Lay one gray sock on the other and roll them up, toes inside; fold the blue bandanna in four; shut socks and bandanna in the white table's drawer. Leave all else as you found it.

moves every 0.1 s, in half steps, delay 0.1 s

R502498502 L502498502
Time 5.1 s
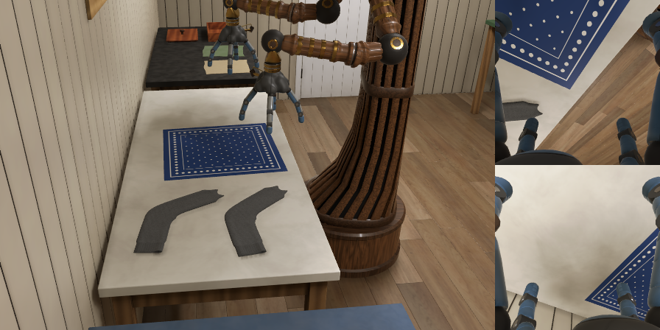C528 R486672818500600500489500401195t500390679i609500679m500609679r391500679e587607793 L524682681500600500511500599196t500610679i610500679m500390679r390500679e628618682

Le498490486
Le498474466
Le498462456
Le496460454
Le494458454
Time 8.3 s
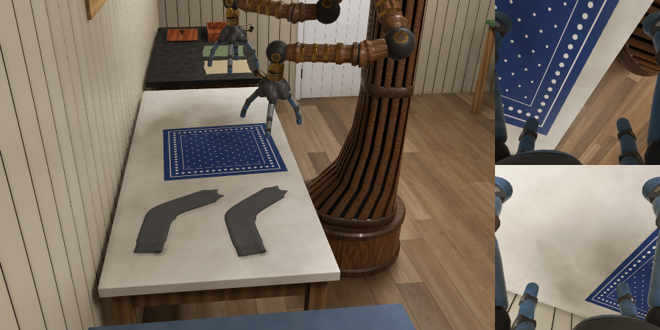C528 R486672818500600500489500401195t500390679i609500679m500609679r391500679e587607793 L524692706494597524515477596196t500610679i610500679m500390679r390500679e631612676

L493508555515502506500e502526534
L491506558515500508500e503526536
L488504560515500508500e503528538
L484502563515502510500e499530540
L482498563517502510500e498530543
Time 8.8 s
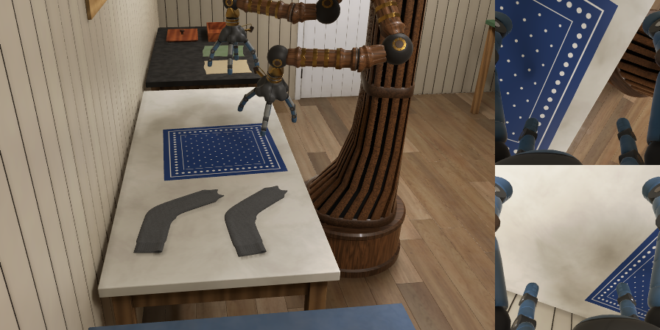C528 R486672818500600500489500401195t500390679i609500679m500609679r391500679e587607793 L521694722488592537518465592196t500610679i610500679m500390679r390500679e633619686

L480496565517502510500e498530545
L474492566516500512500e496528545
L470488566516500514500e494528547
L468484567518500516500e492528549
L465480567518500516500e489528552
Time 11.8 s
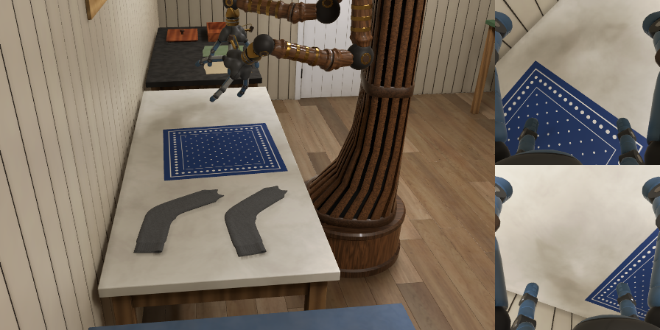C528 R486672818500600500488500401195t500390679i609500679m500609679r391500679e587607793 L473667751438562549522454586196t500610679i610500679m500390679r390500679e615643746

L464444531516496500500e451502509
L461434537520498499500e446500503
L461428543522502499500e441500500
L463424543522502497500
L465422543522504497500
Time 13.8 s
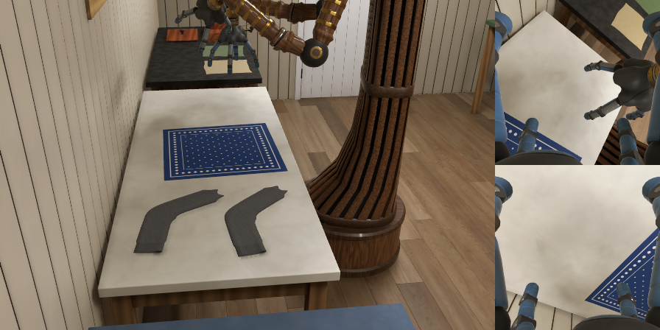C528 R486672818500600500488500401195t500390679i609500679m500609679r391500679e587607793 L457623782471566569509430571196t500610679i610500679m500390679r390500679e566631718

L513556519463510495500e464470460
L516560512461510495500e465470462
L516562502461510495500e467468464
L517562492461508495500e469466466
L518562483459508497500e471466465
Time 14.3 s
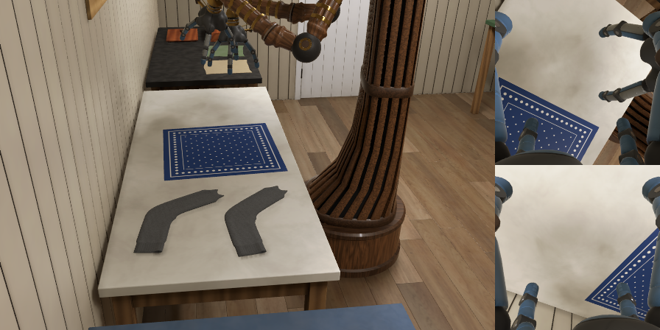C528 R486672818500600500489500401195t500390679i609500679m500609679r391500679e587607793 L460641783481588543514459590196t500610679i610500679m500390679r390500679e557623708

L519562473460508499500e471466465
L520558465460508499500e473466467
L519554459462508499500e474464469
L518550453462508499500e473462467
L517542445462510501500e473460465
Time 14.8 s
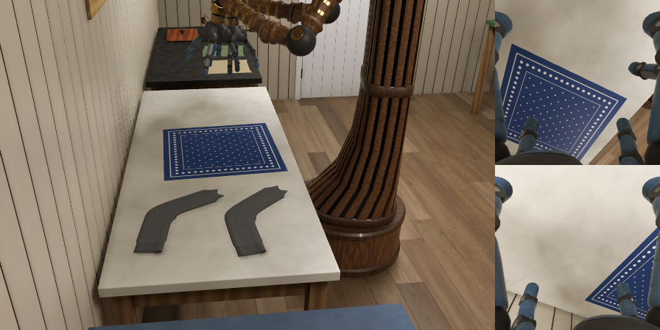C528 R486672818500600500489500401195t500390679i609500679m500609679r391500679e587607793 L465659772484598508521496598196t500610679i610500679m500390679r390500679e551615699

L513530446468514502500e477458463
L512514450474518499500e477454463
L508502457480520499500e477452465
L505492463486522498500e481454464
L506484469489524495500e483454466
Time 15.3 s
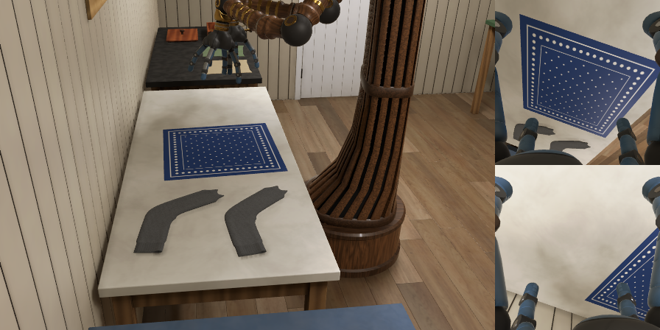C528 R486672817500600500489500401195t500390679i609500679m500609679r391500679e587607793 L467665757482597485536521591196t500610679i610500679m500390679r390500679e545603688

L507478477493524495500e484452468
L506474481497526494500e486452468
L508472485499526492500e488452469
L510470487499526492500e488452471
L511468490501526494500e490452473
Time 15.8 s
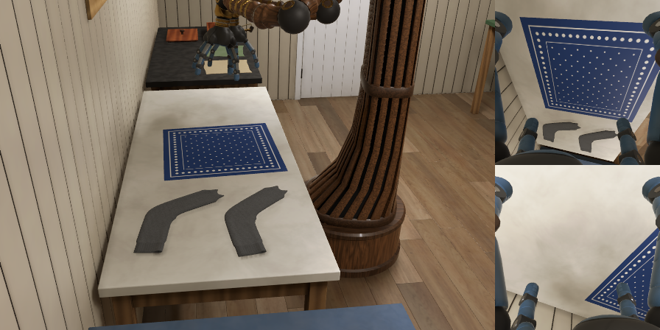C528 R486672818500600500489500401195t500390679i609500679m500609679r391500679e587607793 L469658751483597484559523578196t500610679i610500679m500390679r390500679e542590678

L513468492501524492500e492454473
L513468494503524492500e493454477
L514470496503524494500e495456476
L516470496501524494500e497458478
L518472496503522494500e497458480
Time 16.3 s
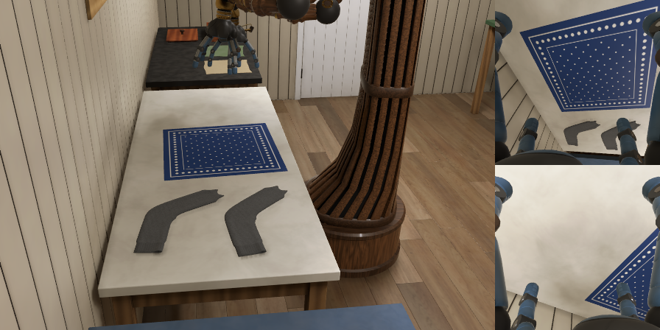C528 R486672818500600500489500401195t500390679i609500679m500609679r391500679e587607793 L472650749485598490577518561196t500610679i610500679m500390679r390500679e540576670

L518472496503520494500e498458482
L518474498501520494500e498462484
L518474498501520494500e498462486
L518476498503518494500e500464486
L520476497503516494500e502466486
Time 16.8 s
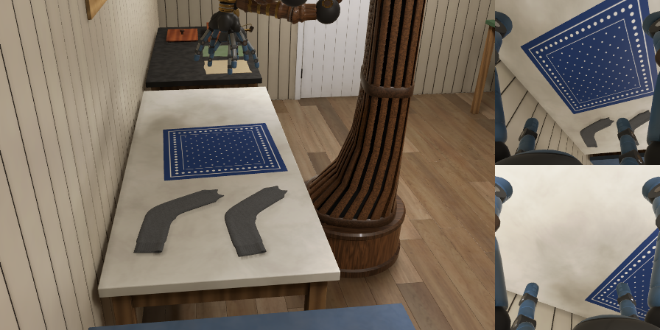C528 R486672818500600500489500401195t500390679i609500679m500609679r391500679e587607793 L477643747489599494589512544196t500610679i610500679m500390679r390500679e540565665

L520478497501516494500e500468488
L518480498501516494500e499468490
L518482498501514494500e499470492
L518482498501512496500e501470492
L518482500501512496500e503474492
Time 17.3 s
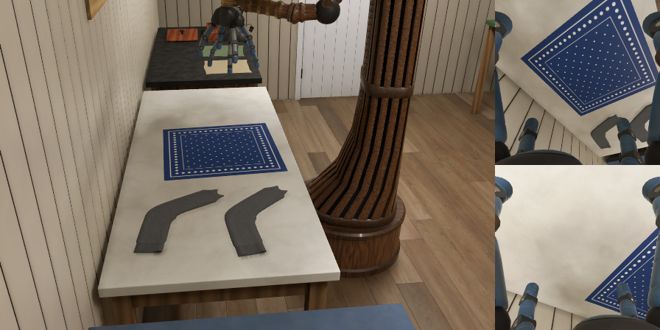C528 R486672818500600500489500401195t500390679i609500679m500609679r391500679e587607793 L481638746494600497595507530196t500610679i610500679m500390679r390500679e540555661

L516484500501512496500e501478494
L514484498501510496500e501478494
L514486500501510496500e501478494
L514488500502508498500e503484496
L514490500502506498500e503486496
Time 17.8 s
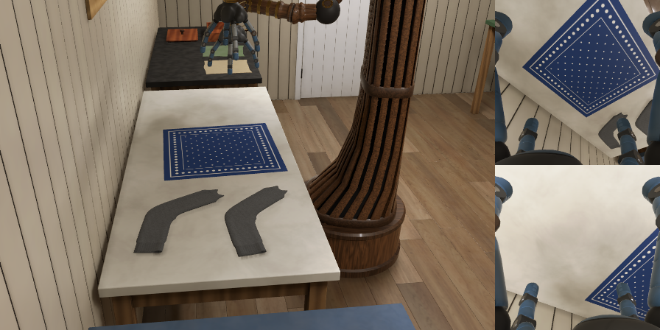C528 R486672818500600500489500401195t500390679i609500679m500609679r391500679e587607793 L485634746497600499598503520196t500610679i610500679m500390679r390500679e541548659

L512490500502506498500e502488498
L510490501500506498500e500488498
L510490501500506498500e500488498
L508494501e502494498
L506494501502502498500e500494500
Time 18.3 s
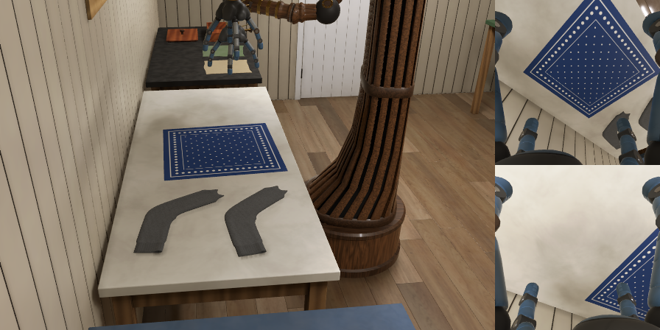C528 R486672818500600500489500401195t500390679i609500679m500609679r391500679e587607793 L488632745499600500599501514196t500610679i610500679m500390679r390500679e542544658

hold
L504496501500502500500
L504496501
hold
hold
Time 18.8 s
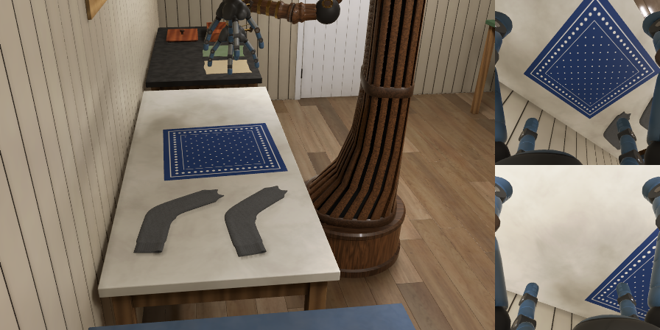C528 R486672818500600500489500401195t500390679i609500679m500609679r391500679e587607793 L488632745500600500599500513196t500610679i610500679m500390679r390500679e542542658

hold
hold
hold
L505496505
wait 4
R501498504
R499494506
R495490509498498502500
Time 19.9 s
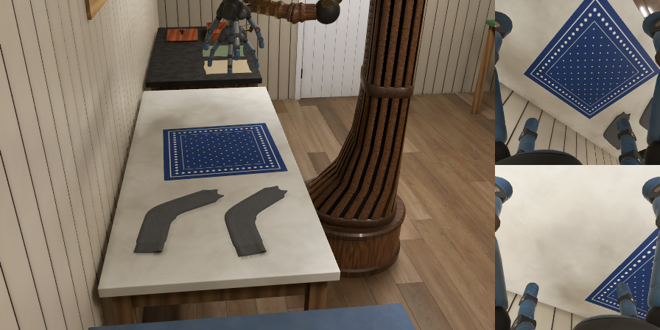C528 R485672818500600500488500401195t500390679i609500679m500609679r391500679e587607793 L489631745500600500599500513196t500610679i610500679m500390679r390500679e542542658

R491488511499498504500
R490484515499498504500e489506511
R488480520499496506500e488508516
R485478522499496506500e486506514
R483474522499494506500e482506515
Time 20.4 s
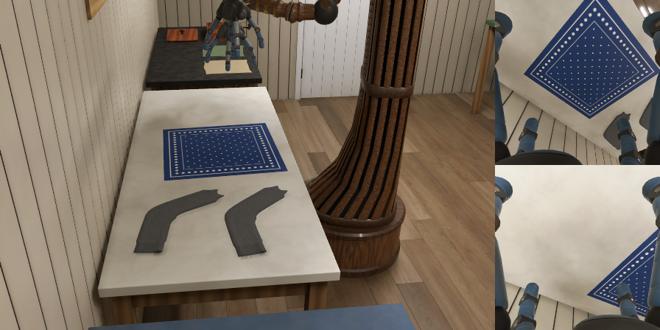C528 R482668821497600499491499400195t500390679i609500679m500609679r391500679e585609796 L489631745500600500599500513196t500610679i610500679m500390679r390500679e542542658

R483472526499494506500e482508517
R479468527497494508500e480508517
R479466527497492510500e480508519
R480462531499490510500e481508523
R478460533499490510500e479510525
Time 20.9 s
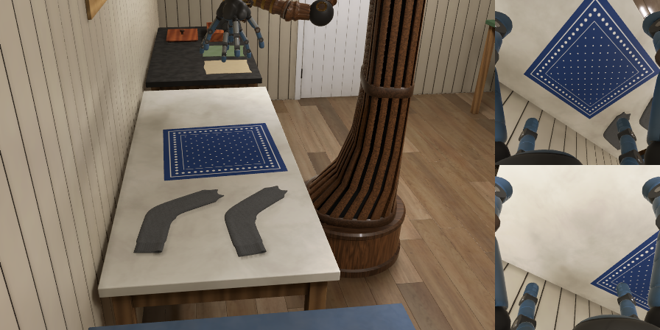C528 R476660827490599497498497400195t500390679i609500679m500609679r391500679e581611800 L489631745500600500599500513196t500610679i610500679m500390679r390500679e542543658

R478458535499490510500e477512527
R480454533500488512500e480512529
R482452533500486514500e480512531
R484450534500484514500e480514533
R486450532500482514500e478514535
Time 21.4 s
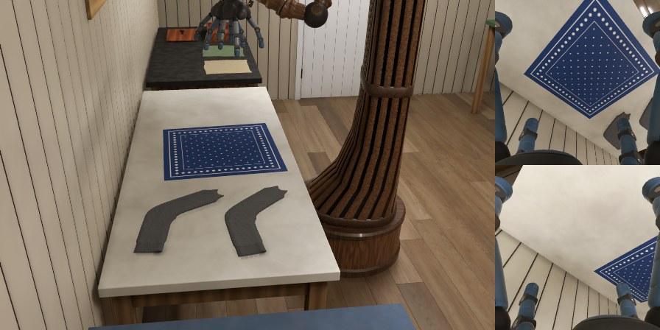C528 R469648836480598496510498400195t500390679i609500679m500609679r391500679e577615808 L488631745500600500599500513196t500610679i610500679m500390679r390500679e542542658

R490450530502480514500e481514537
R492448529502478514500e481514539
R493450527502478514500e481516541
R495454525504476514500e485516542
R499456520504474514500e490518544
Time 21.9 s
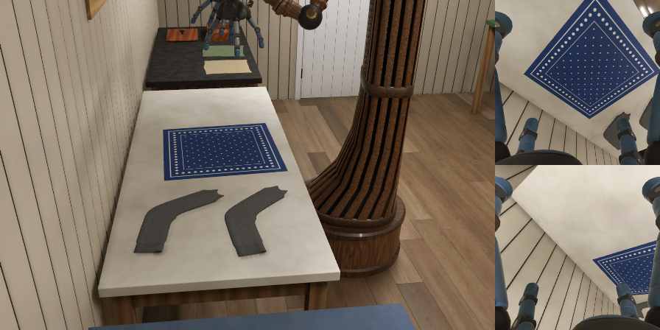C528 R465634844468595493529503404195t500390679i609500679m500609679r391500679e572620819 L489631745500600500599500513196t500610679i610500679m500390679r390500679e542542658

R500460516504474516500e492518545
R501466510504474516500e496520547
R503472504502472514500e496518549
R504480497502472512500e498518549
R503486492500472512500e500518546
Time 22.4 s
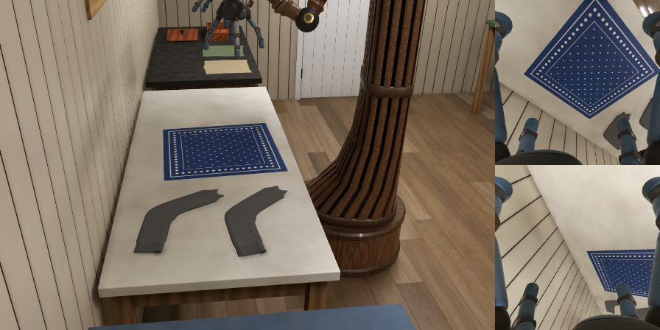C528 R464623847458590488552513416195t500390679i609500679m500609679r391500679e571625832 L489631745500600500599500513196t500610679i610500679m500390679r390500679e542542658

R502490484497474510500e502518546
R501496474495476509500e504514544
R499502464491478507500e503512540
R496508456486482504500e501510538
R493510446482486500500e497506535
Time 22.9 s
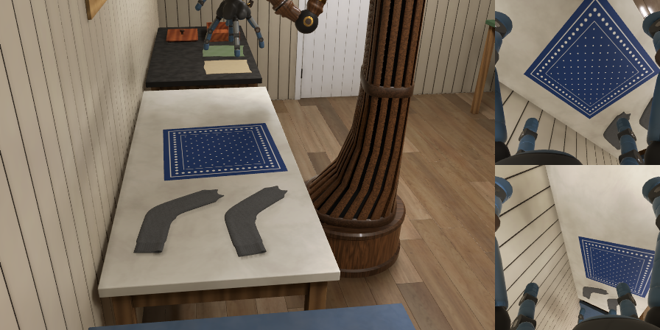C528 R464621839455586475570517431195t500390679i609500679m500609679r391500679e572630844 L489631745500600500599500513196t500610679i610500679m500390679r390500679e542542658

R492510437479490497500e492502529
R489512429477494493500e485498526
R486514425474498489500e481496525
R488514425472502484500e479494525
R490516427471504480500e477492525
